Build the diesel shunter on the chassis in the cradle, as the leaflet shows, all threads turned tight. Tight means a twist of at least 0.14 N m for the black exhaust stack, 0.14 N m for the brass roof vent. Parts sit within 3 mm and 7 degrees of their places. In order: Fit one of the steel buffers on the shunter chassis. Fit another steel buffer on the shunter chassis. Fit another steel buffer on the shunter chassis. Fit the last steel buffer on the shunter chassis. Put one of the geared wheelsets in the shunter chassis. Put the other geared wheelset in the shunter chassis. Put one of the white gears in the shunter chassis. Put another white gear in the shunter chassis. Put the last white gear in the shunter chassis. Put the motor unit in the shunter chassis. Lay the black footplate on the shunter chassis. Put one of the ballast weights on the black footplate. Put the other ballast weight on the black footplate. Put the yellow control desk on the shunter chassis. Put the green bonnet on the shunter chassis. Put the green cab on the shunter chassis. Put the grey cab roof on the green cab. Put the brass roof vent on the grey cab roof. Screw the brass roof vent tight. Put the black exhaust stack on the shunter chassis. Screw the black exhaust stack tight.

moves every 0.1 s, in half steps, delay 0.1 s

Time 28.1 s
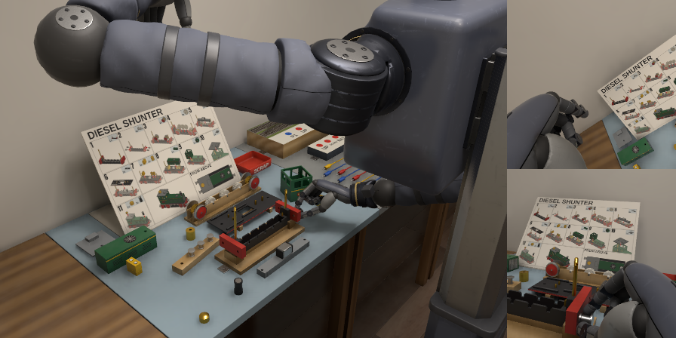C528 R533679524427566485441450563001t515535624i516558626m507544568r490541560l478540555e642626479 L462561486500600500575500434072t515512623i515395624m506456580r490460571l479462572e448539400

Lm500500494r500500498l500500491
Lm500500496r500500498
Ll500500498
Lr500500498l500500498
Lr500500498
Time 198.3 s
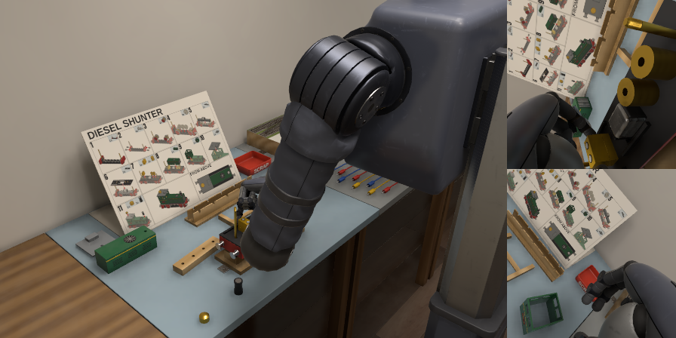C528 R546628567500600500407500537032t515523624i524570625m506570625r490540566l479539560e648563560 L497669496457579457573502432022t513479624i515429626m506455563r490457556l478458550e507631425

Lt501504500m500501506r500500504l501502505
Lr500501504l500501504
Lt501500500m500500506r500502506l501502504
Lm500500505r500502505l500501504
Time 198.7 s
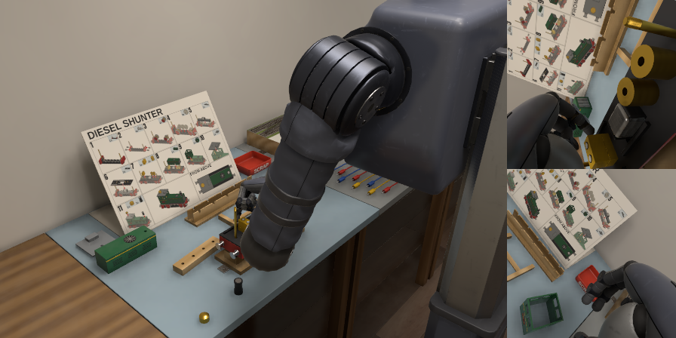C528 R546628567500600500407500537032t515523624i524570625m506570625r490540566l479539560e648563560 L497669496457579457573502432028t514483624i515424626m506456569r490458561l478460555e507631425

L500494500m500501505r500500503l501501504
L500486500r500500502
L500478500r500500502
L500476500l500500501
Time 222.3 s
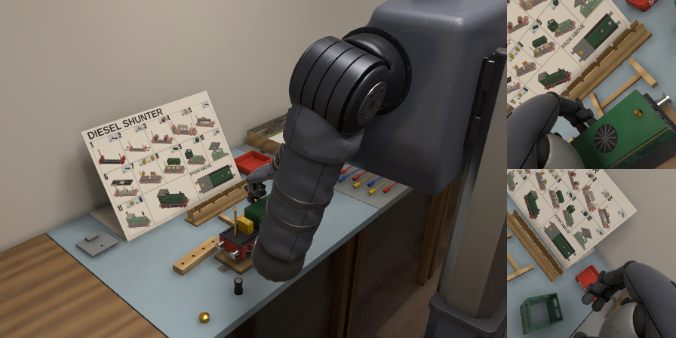C528 R546628567500600500407500537032t515523624i524570625m506570625r490540566l479539560e648563560 L509667511496599490572496431060t516492624i524417625m506417625r490459559l478459554e511633420

Ll501502504
R500502500500498500500t500494500i500506500m500506500 L500496500t500499500r500501505l500501504
R494512499500490500500t500486500i500514500m500514500 L500484500498500500500r500500502l500500502
R488526501500482500500t500478500i500521500m500522500 L496468496r500500502l500500502
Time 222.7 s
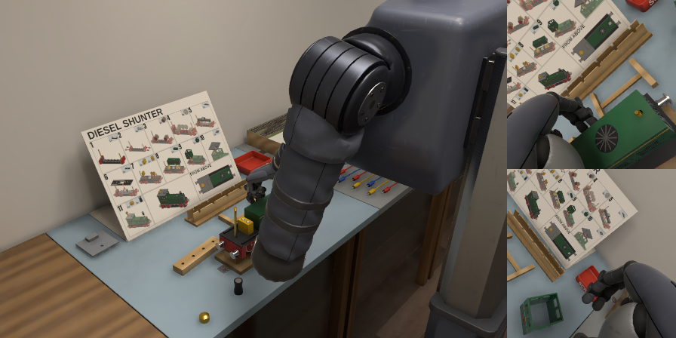C528 R546629567500600500406500534043t515518624i524576625m506576625r490540566l479539560e648564560 L509665510496599490572496431060t515491624i524416625m506416625r490460565l479461559e511633421

R482544502500470500500t500480500i500519500m500519500 L485450486500502500500
R476558501500460500500 L469442472502504500500
R472568501500454500500t500495500 L447448454502506498500
R468574500500448500500 L433458438502508498500
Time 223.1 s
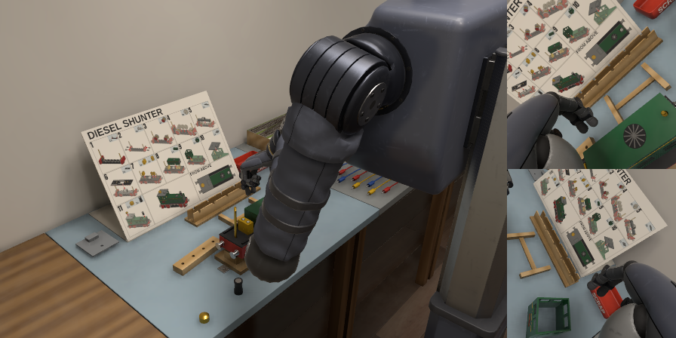C528 R541641567500600499400500506081t515498624i524595625m506595625r490540566l479539560e641571562 L503654505496600491570496429060t515491624i524416625m506416625r490460566l479461560e506633417

R466576500502446500500 L427464433502510498500e441486431
R468574500502448502500 L427464433502510498500e440478429
R473570503500456502500 L427464435502510498500
R482564502500468500500 L427466435502510498500
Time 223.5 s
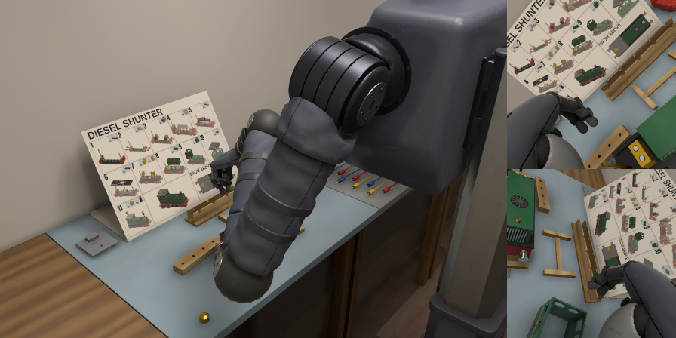C528 R534658567500600499405500469082t515498624i524595625m506595625r490540566l479539560e629583564 L487646490497600493565497424060t515491624i524416625m506416625r490460566l479461560e494628400

R492548499502484500500 L427466433502510498500
R498532498 L427466433502510498500
R502516500 L427466433504510498500
L427466435504510498500
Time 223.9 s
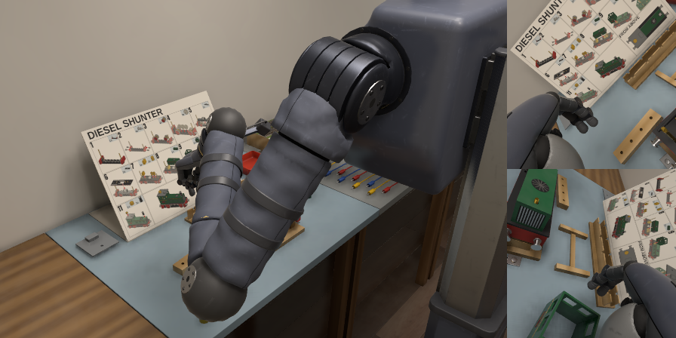C528 R533666567500600500407500462082t515498624i524595625m506595625r490540566l479539560e626588563 L471638475498600496558498419060t515491624i524416625m506416625r490460566l479461560e485619382

R500500500 L427468435502510498500
L429470435502510496500
L431470438504510496500
L438472445504510498500
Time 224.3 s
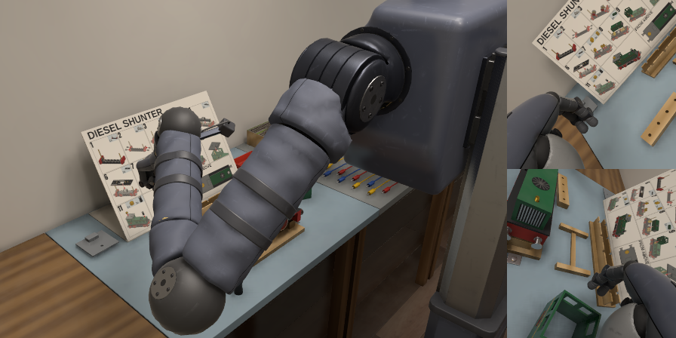C528 R533666567500600500407500462082t515498624i524595625m506595625r490540566l479539560e626588563 L455631461499600499552499414060t515491624i524416625m506416625r490460566l479461560e479604364

L455480457502508498500
L469486472
L485494488500502500500
L496498498
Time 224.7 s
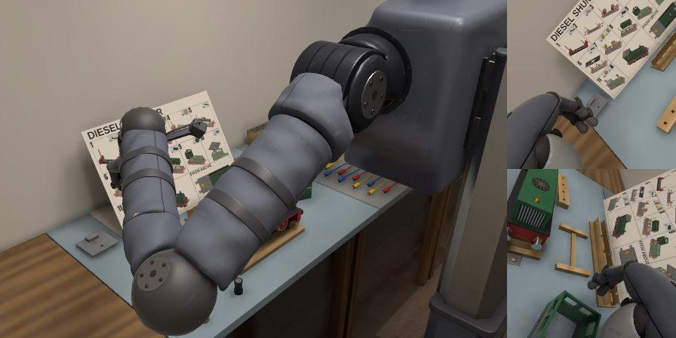C528 R533666567500600500407500462082t515498624i524595625m506595625r490540566l479539560e626588563 L447628454500600500548500412060t515491624i524416625m506416625r490460566l479461560e478596357

hold
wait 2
R500502500
R500516502
R500532502
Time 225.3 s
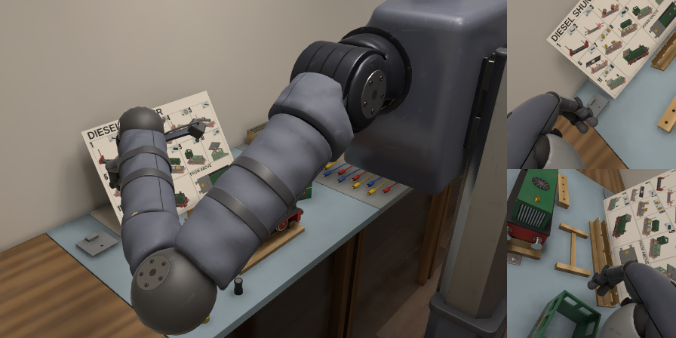C528 R533666567500600500407500462082t515498624i524595625m506595625r490540566l479539560e625588563 L447628454500600500548500412060t515491624i524416625m506416625r490460566l479461560e478596357

R500538500
R500536500
R500522500
hold
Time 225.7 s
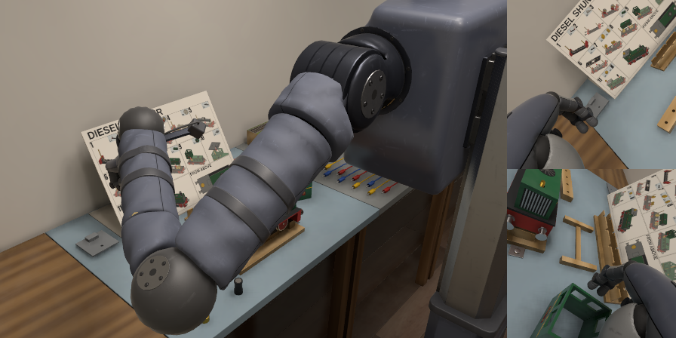C528 R533674567500600500407500462082t515498624i524595625m506595625r490540566l479539560e623592562 L447628454500600500548500412060t515491624i524416625m506416625r490460566l479461560e479596357

hold
Rt500504500i500496500m500496500
Rt500505500i500495500m500495500
Rt500505500i500495500m500495500
Rt500505500i500495500m500495500
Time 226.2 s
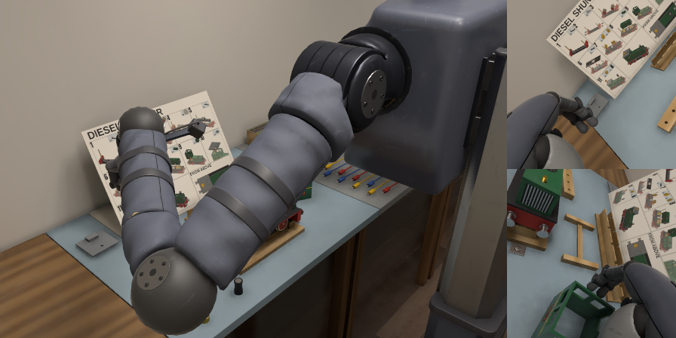C528 R533674568500600500407500462073t515503624i524590625m506590625r490540566l479539560e623592562 L447628454500600500548500412060t515491624i524416625m506416625r490460566l479461560e479596357

Rt500505500i500495500m500495500
Rt500505500i500495500m500495500
Rt500501500i500495500m500495500
Rt500503500i500498500m500499500
Rt500511500i499496500m500497499r500500498l500500498
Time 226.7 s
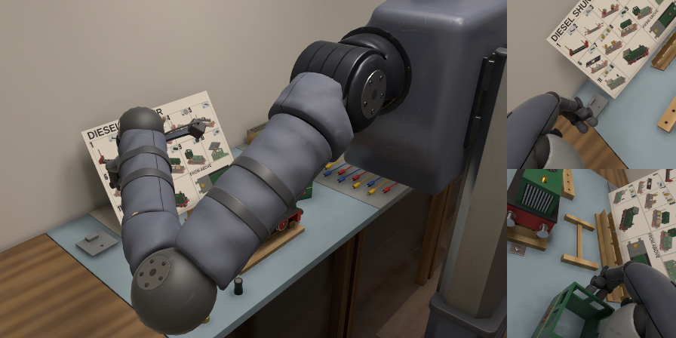C528 R533674568500600500407500462065t515505624i524585625m506585625r490540566l479539560e623592562 L447628454500600500548500412060t515491624i524416625m506416625r490460566l479461560e479596357

Rt501519499i499494500m500494499r500500497l500500497
Rt501519499i499492500m500492499l501500497
Rt501519499i499490500m500491499r500500497l501500497
Rm500490499r500500497
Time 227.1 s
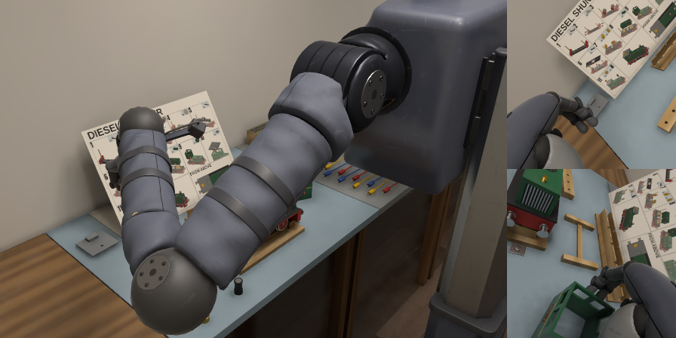C528 R533674568500600500407500462063t515508624i524586625m506586625r490540563l479539556e623592562 L447628454500600500548500412060t515491624i524416625m506416625r490460566l479461560e479596357

Rr500500497l500500498
Rr500500497l500500498
hold
Rm500491499r500501497l500501498
hold
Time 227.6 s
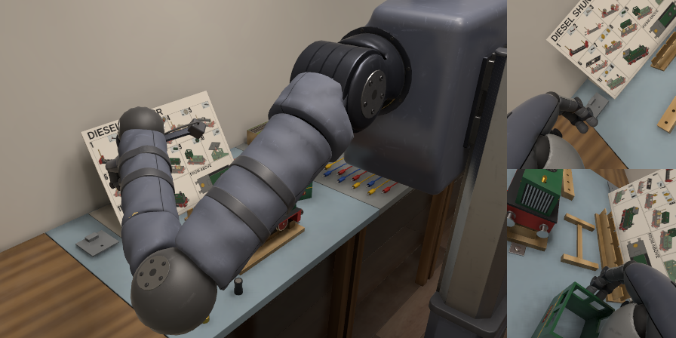C528 R533674568500600500407500462063t515507624i523585626m506585625r491540559l479539553e623592562 L447628454500600500548500412060t515491624i524416625m506416625r490460566l479461560e479596357

hold
R500500502r499501499l500501499
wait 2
Rr500501499l500501499
R500492500
R500480498
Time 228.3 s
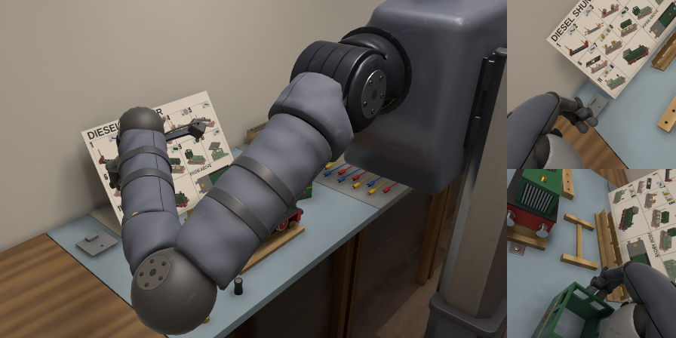C528 R533674568500600500407500462063t515507624i523585626m506585625r490542557l478542551e623592562 L447628454500600500548500412060t515491624i524416625m506416625r490460566l479461560e479596357

R498464496
R493450491500498500500
R481442474500496500500e501474512
R467436452500492500500
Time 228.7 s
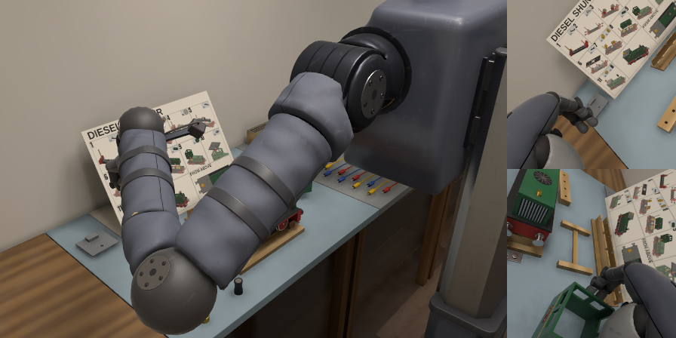C528 R532665566500600500408500461063t515507624i523585626m506585625r490542556l478542551e625587564 L448628454500600500548500412060t515491624i524416625m506416625r490460566l479461560e479596357

R455436436502488500500
R450438428502488500500
R450442424500488500500
R451444422498486500500
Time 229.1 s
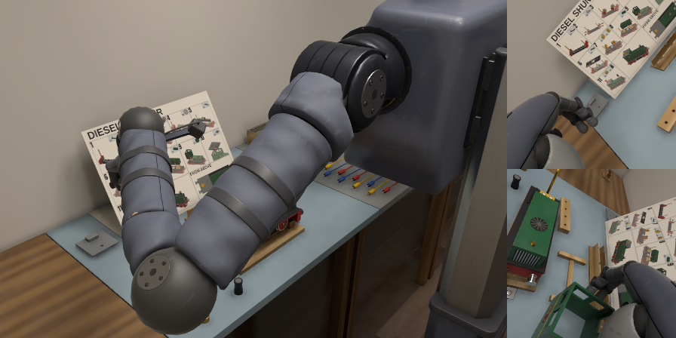C528 R522651552500600501411500454063t515507624i523585626m506585625r490542556l478542551e618586566 L447628454500600500548500412060t515491624i524416625m506416625r490460566l479461560e479596357

R451448418498486502500
R451454416500486502500
R454460412500486500500e433506502
R456464408500486500500e428506500
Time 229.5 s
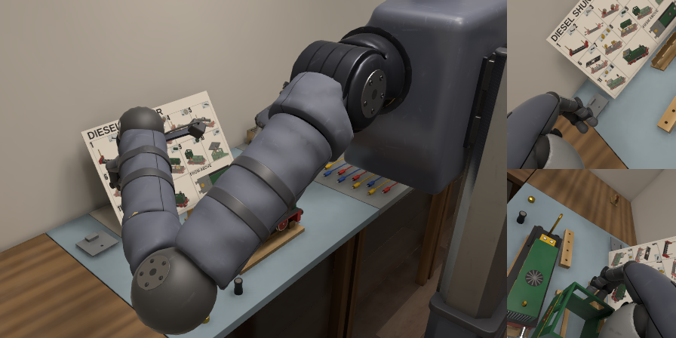C528 R511641533499600501417500445063t515507624i523585626m506585625r490542556l478542551e605588566 L448628454500600500548500412060t515491624i524416625m506416625r490460566l479461560e479596357

R456468406498484500500
R459470405498484500500
R459472405500484500500
R459472405500484500500
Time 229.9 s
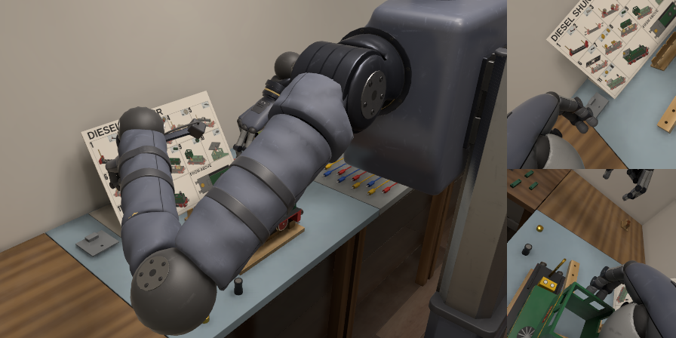C528 R502634512500600500424500435063t515507624i523585626m506585625r490542556l478542551e588591564 L447628454500600500548500412060t515491624i524416625m506416625r490460566l479461560e478596357

R462484413498484500500
R468506426498486500500
R480528449500492500500
R492544479
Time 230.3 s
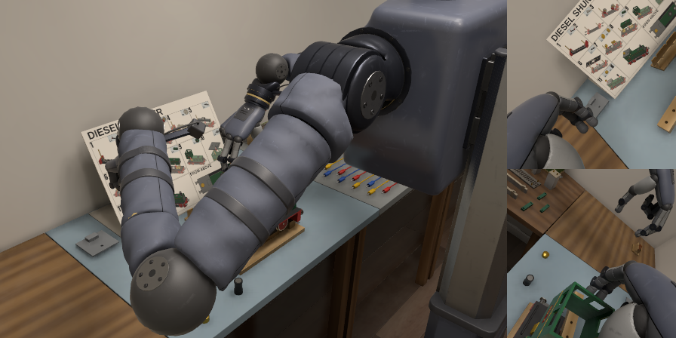C528 R494633494500600500432500427063t515507624i523585626m506585625r490542556l478542551e574594557 L447628454500600500548500412060t515491624i524416625m506416625r490460566l479461560e478596357

R500552496
R502548502
R502534502
hold
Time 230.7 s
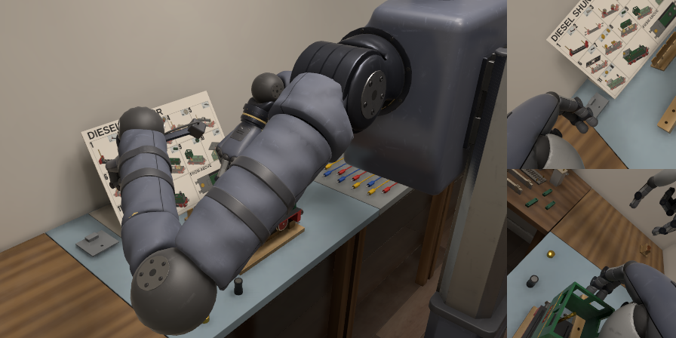C528 R494643493500600500432500427063t515507624i523585626m506585625r490542556l478542551e575598555 L448628454500600500548500412060t515491624i524416625m506416625r490460566l479461560e478596357

hold
hold
hold
R500502498
R496506496
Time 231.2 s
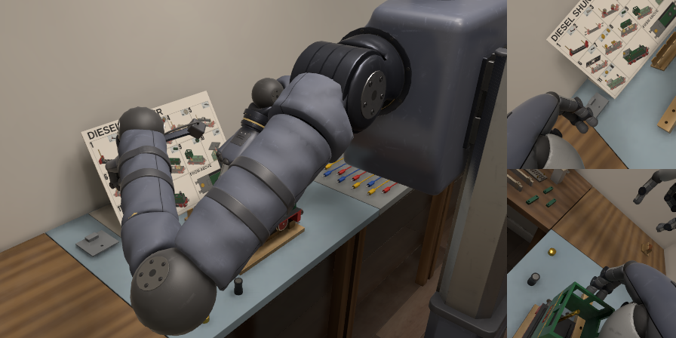C528 R494644493500600500432500427063t515507624i523585626m506585625r490542556l478542551e575598555 L447628454500600500548500412060t515491624i524416625m506416625r490460566l479461560e478596357

R496516496i500491500m499491499r500501499
R500526498
R502534502
R502534502e504506496
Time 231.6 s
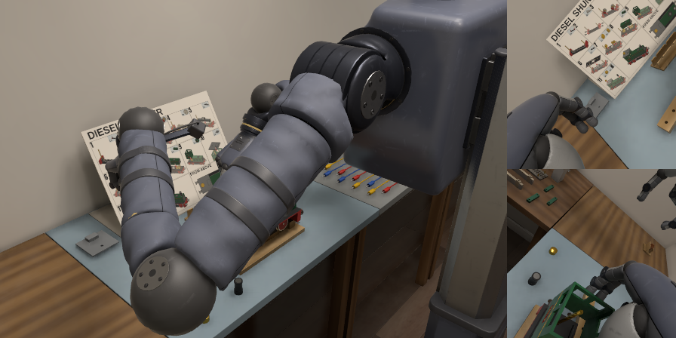C528 R493649492500600500432500427063t515507624i524585626m506585625r490543556l478542551e576601554 L447628454500600500548500412060t515491624i524416625m506416625r490460566l479461560e478596357

R502528500
R502522502
R502520500
R502516500
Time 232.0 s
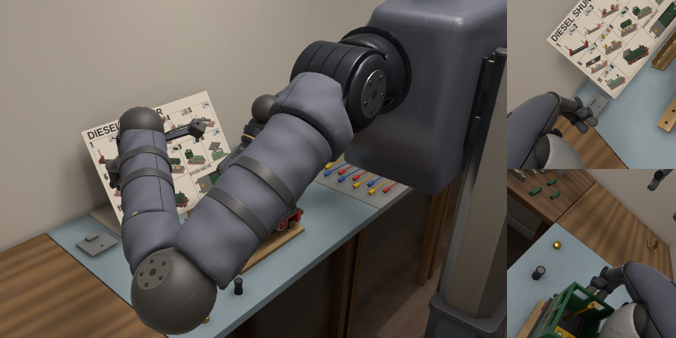C528 R494655493500600500432500427063t515507624i524585626m506585625r490543556l478542551e576602553 L447628454500600500548500412060t515491624i524416625m506416625r490460566l479461560e479596357

R500510500
hold
hold
hold
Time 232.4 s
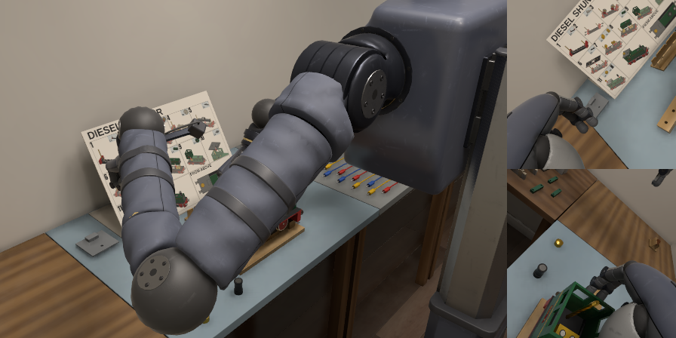C528 R494656493500600500432500427063t515507624i524585626m506585625r490543556l478542551e576602553 L448628454500600500548500412060t515491624i524416625m506416625r490460566l479461560e479596357

Rt500510500i500495500m500495500
Rt500501500i500501500m500500501
Rt500499500i500502500m500502500
Rt500498500i500503500m500503500
Rt500497500i500504500m500504499
Rt500494500i500505500m500506500r500499502l500499501
Rt500496500r500498506l501497503
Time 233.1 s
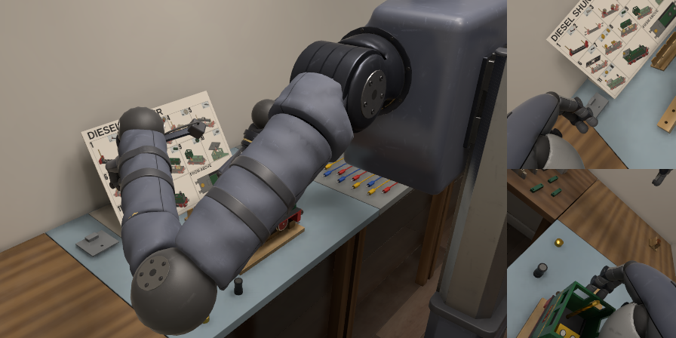C528 R494657493500600500432500427071t515504624i524589626m506589625r490543556l478542551e576602552 L447628454500600500548500412060t515491624i524416625m506416625r490460566l479461560e479596357

Ri500503500r500499504l500499504
R500490500r500499503l500499503
R500474500r500499505l500501504
R505456509500504500500l501499504
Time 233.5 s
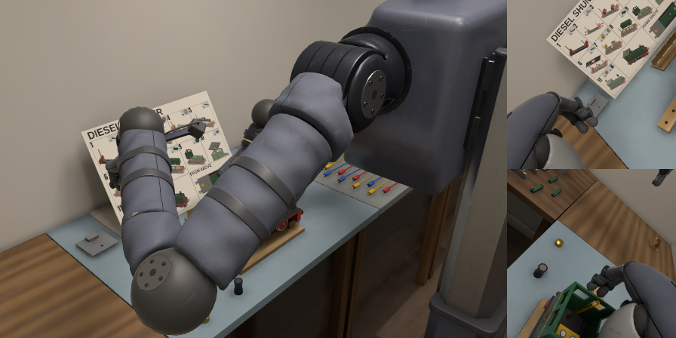C528 R494655493500600500432500427078t515500624i524593626m506593626r490541561l478540555e576601553 L447628454500600500548500412060t515491624i524416625m506416625r490460566l479461560e479596357

R516442522500508500500m501500500r500500504l501499504
R530440540500518500500
R546452560500528498500r500500501
R554460575500534498500
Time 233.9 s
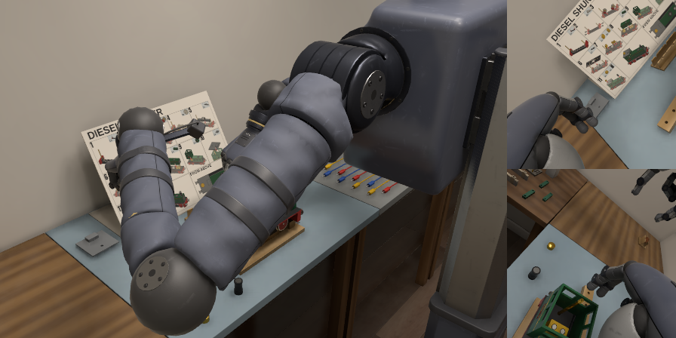C528 R498643499500600500424500434078t515500624i524593626m507593626r490540565l479539559e585596560 L447628454500600500548500412060t515491624i524416625m506416625r490460566l479461560e479596357

R558464577498536500500
R556464575500536500500
R556462575500534500500
R554462575500534500500
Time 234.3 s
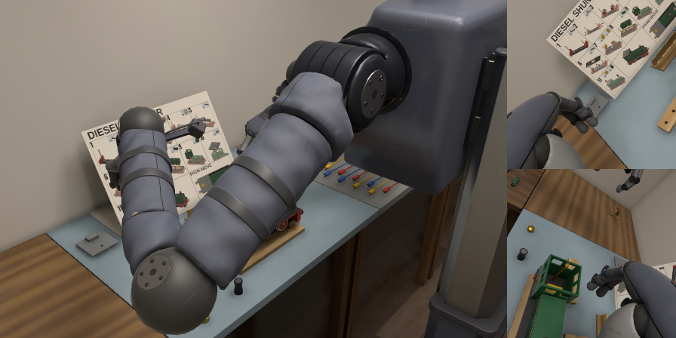C528 R511635516500600500410500457078t515500624i524593626m507593626r490540566l479539559e605590565 L448628454500600500548500412060t515491624i524416625m506416625r490460566l479461560e479596357

R556464575500536498500
R556464577500536498500
R556464577500536500500
R556462575500536500500
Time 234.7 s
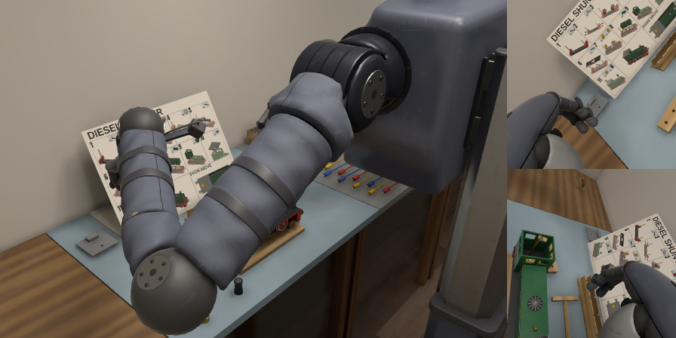C528 R523626534500600500401500484078t515500624i524593626m507593626r490540566l479539559e624580567 L447628454500600500548500412060t515491624i524416625m506416625r490460566l479461560e479596357

R554462575500534498500
R554464577500534498500
R556464577500536500500
R554466573500536500500
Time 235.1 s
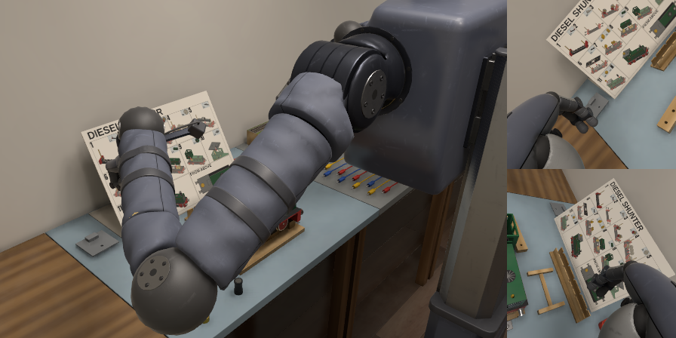C528 R535618551500600500401500511078t515500624i524593626m507593626r490540566l479539559e640568564 L447628454500600500548500412060t515491624i524416625m506416625r490460566l479461560e479596357

R551466568500532498500
R542472559502526498500
R529480544502520500500
R517488526500512500500
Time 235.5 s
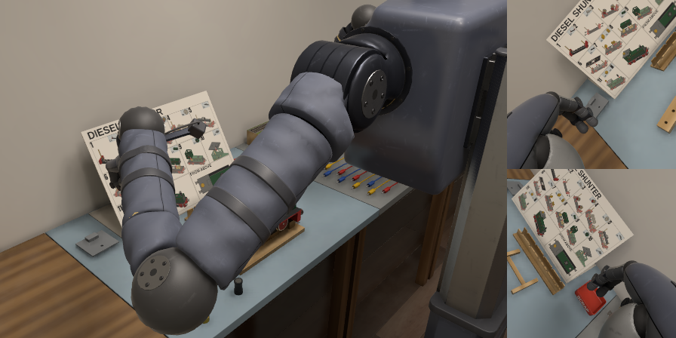C528 R545611565500600500406500533078t515500624i524593626m507593626r490540566l479539559e649559560 L448628454500600500548500412060t515491624i524416625m506416625r490460566l479461560e479596357

hold
hold
hold
hold
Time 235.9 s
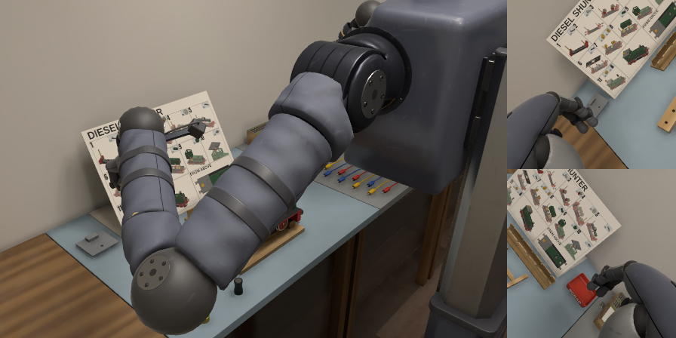C528 R546610567500600500407500536078t515500624i524593626m507593626r490540566l479539559e650559559 L447628454500600500548500412060t515491624i524416625m506416625r490460566l479461560e479596357

L500502500
R500510500e500508500 L500510500e500508498
R500526500e500524500 L500526498e500522498
R500540500e500536500 L500540498e500536498
R500548500e500542500 L500548500e502544498
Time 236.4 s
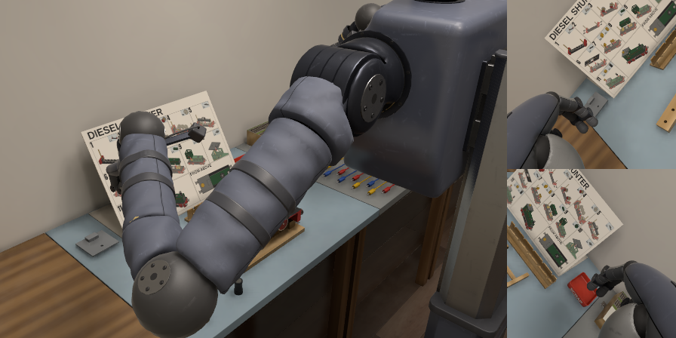C528 R547615567500600500407500536078t515500624i524593626m507593626r490540566l479539559e650563559 L448632454500600500548500412060t515491624i524416625m506416625r490460566l479461560e479600356

R500546500500502500500e500542500 L500548500e502544500
R500544500e500542500 L500544500e502542500
R500538500e500538500 L500538500e500538500
R500530500e500536500 L500528500e496534500
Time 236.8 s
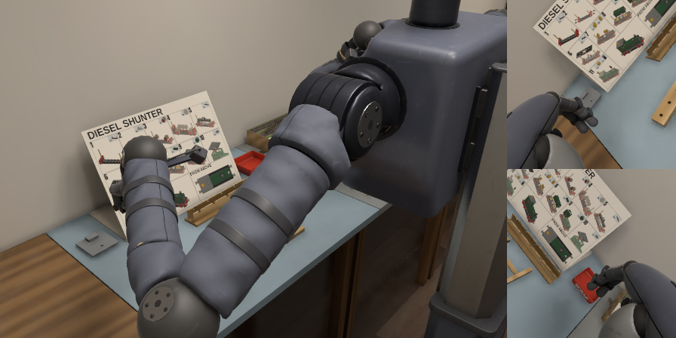C528 R547625567500600500407500537078t515500624i524593626m507593626r490540566l479539559e650572560 L448642454500600500548500412060t515491624i524416625m506416625r490460566l479461560e479610356

R500514500e500526500 L500514500e494524501
hold
L500498500
hold
